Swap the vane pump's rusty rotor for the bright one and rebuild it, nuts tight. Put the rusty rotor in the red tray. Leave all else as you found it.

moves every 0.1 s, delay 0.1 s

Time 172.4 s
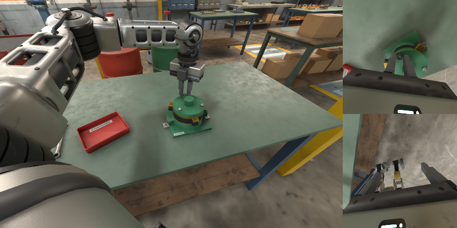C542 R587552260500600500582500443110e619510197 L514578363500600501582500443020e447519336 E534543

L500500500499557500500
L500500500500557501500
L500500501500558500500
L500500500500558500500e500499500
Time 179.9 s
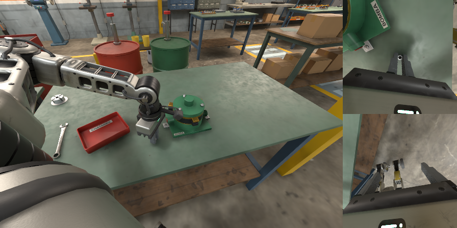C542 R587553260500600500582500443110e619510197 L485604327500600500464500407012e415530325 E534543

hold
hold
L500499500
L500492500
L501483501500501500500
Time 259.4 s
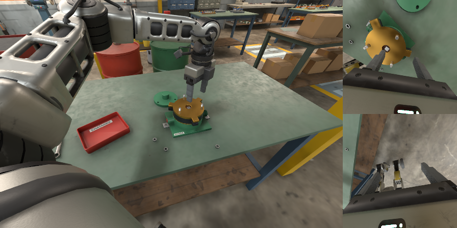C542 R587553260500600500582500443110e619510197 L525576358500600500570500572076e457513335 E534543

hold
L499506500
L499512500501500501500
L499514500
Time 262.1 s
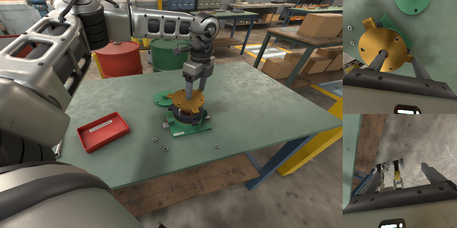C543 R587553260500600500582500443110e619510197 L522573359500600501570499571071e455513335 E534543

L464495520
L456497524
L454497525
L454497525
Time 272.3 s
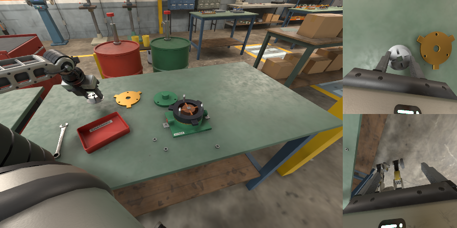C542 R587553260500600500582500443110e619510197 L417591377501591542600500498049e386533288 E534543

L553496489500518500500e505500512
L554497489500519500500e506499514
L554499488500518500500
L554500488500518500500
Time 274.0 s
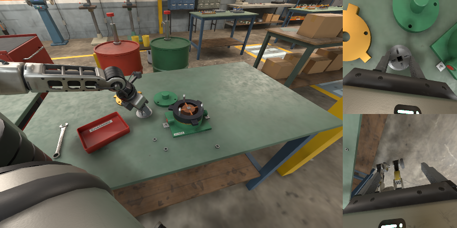C542 R587553260500600500582500443110e619510197 L470601365526591533579500439050e398531309 E534543

hold
hold
L500493500
L500485500
L501479499
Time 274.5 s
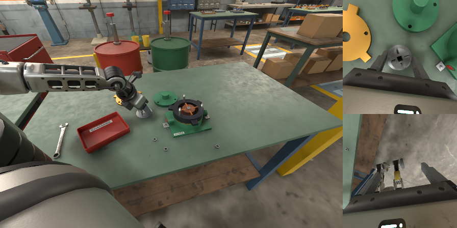C542 R587553260500600500582500443110e619510197 L470600365526591533579500439064e398531309 E534543

L504476499499499501489
L513476496497498502500
L524477494495498504500
Re500500500 L533476491493498505500e527489529
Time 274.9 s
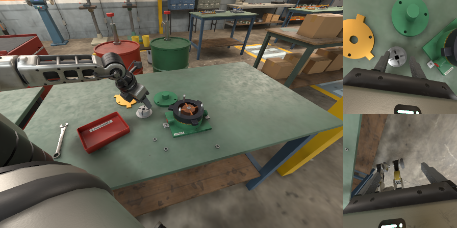C542 R587553260500600500582500443110e619510197 L473590364524592532580500440053e398530310 E534543

L538475490492497506500
L540475489491496506500
L541478488490496506500
L543482488490496506500
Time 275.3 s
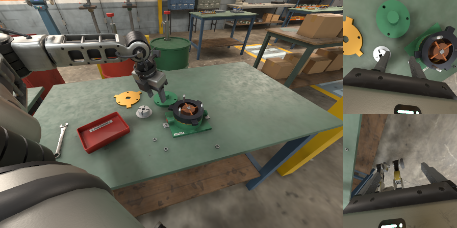C542 R587553260500600500582500443110e619510197 L489579360515596522583500444053e413525323 E534543

L544487487490496506500
L544493487490496506500e554487518
L541499488491497506500e551491513
L531507492494498504500e538498508
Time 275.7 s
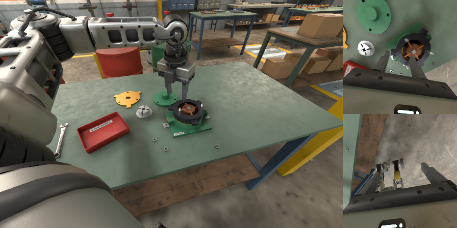C542 R587553260500600500582500443110e619510197 L508573354504600507586500449053e435519333 E534543

L519514495496498502500
L508517497
L502516499
L500510500
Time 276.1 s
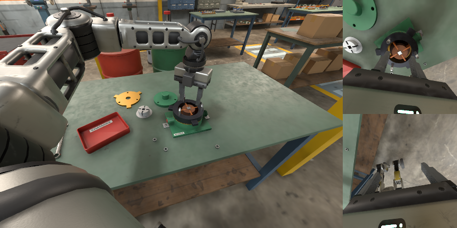C542 R587553260500600500582500443110e619510197 L518578351500600500587500451053e447520336 E534543

hold
hold
hold
L499507499
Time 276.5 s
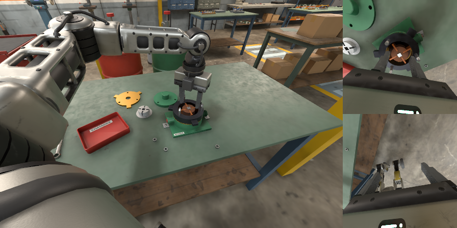C542 R587553260500600500582500443110e619510197 L518581351500600500587500451053e447521336 E534543

L498513498
L498515498
L499513499
L500512500
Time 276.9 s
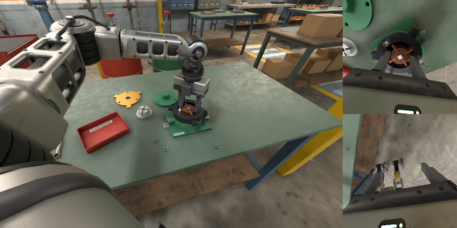C542 R587553260500600500582500443110e619510197 L517586351500600500587500451053e447523336 E534543

L500512500
L500507500
L500502500
hold
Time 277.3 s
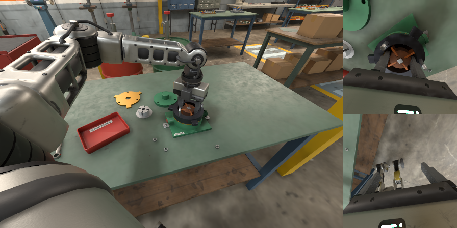C542 R587553260500600500582500443110e619510197 L517590351500600500587500451053e447524336 E534543

hold
L500500500499501500460
L500500500499501500460
L500500500500500500460
L499500500500500500490
L499498500500500500490
L499496500500500500490
L500494500
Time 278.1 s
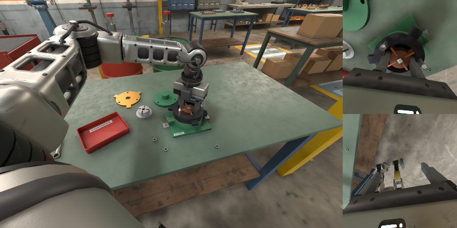C543 R587553260500600500582500443110e619510197 L517590350500600499587499451049e447525336 E534543

L500491500
L500488500
L500485500
L500481500501500500500
L500479500
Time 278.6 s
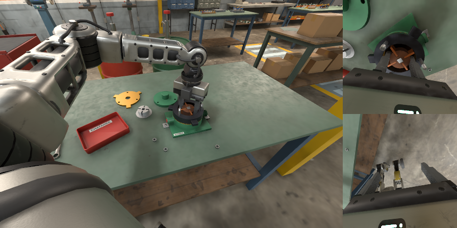C543 R587553260500600499582500443110e619510197 L517589350500600499587500451049e447524336 E534543

L500472500
L500471500
L500477500
hold
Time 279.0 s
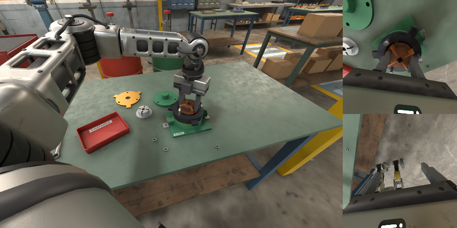C543 R587553260500600500582500443110e619510197 L517583350499600499587500451049e447522335 E534543

hold
hold
hold
L500490500
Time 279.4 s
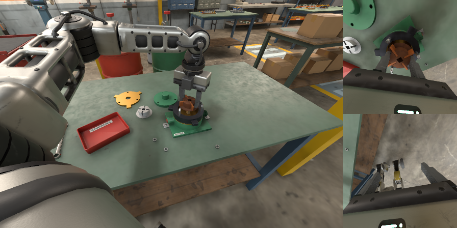C543 R587553260500600500582500443110e619510197 L517580351500600500587500451049e447521335 E534543

L499483500
L493480498500501500500
L484488496500502500500
L470494495500504500500
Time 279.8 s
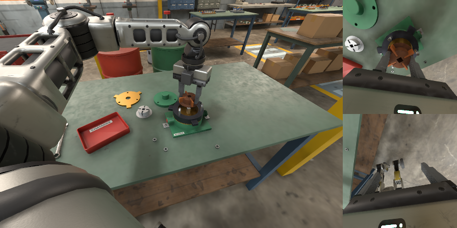C543 R587553260500600500582500443110e619510197 L516574350500600500587500450049e445519335 E534543

L458497493500506500500e460501490
L452499491500507500500e453501485
L451503489500507500500
L451509490500507500500
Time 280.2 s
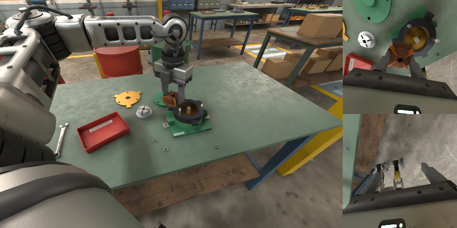C543 R587553260500600500582500443110e619510197 L499573347500600500582500443049e429519331 E534543

L451513491500507501500
L452515490499507501500
L453515490499507500500
L453515491500507500500
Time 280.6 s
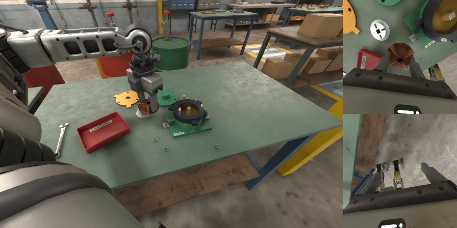C543 R587553260500600500582500443110e619510197 L477578343500600500576500435049e409525320 E534543

L452515491500507500500
L452515490500507501500
L453515490500507501500
L455515491500506500500
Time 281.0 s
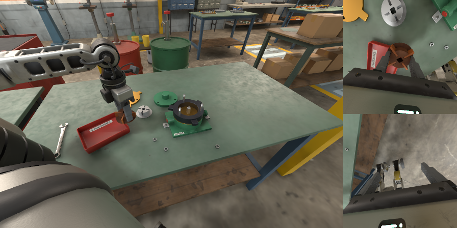C543 R587553260500600500582500443110e619510197 L456586339500600500568500427049e393531303 E534543

L459513492500506500500e483512461
L469509494500505500500
L480506497500503500500
L490503498
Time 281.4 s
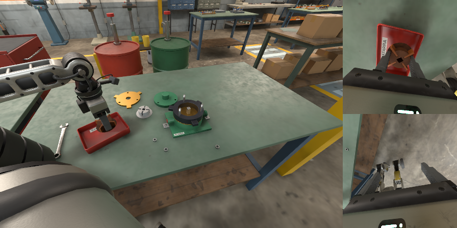C542 R587553260500600500582500443110e619510197 L439592336501600500561500421049e385536287 E534543

hold
hold
hold
hold
L500505500
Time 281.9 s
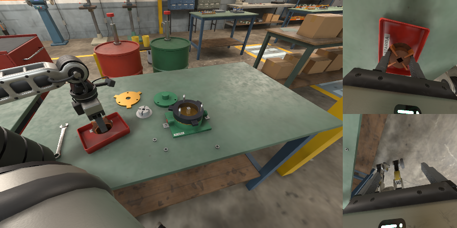C542 R587553260500600500582500443110e619510197 L436593335500600500561500420049e385536285 E534543

L499511500
L499514500
L500514500
L500511500
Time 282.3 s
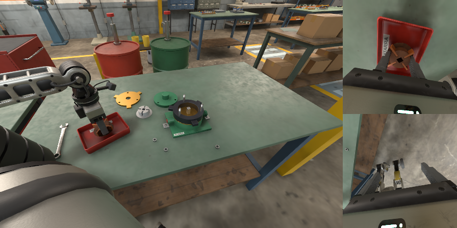C543 R587553260500600500582500443110e619510197 L436598335500600500561500420049e385536285 E534543

L500507500
hold
L500500500
hold
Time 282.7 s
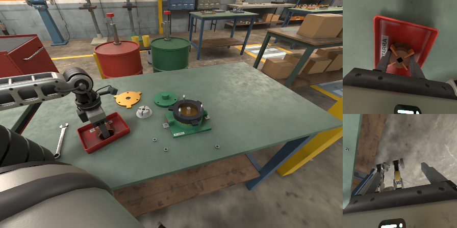C543 R587553260500600500582500443110e619510197 L436602335500600500561500421049e385535285 E534543

hold
L500499500500500500513
hold
hold
hold
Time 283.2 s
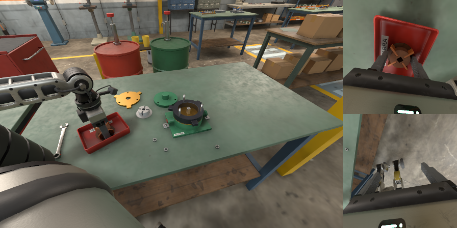C542 R587553260500600500582500443110e619510197 L436601335500600500561500421062e385535286 E534543

L500499500
L500492500
L500485500
L500479499500499500500
L501478499500495500500
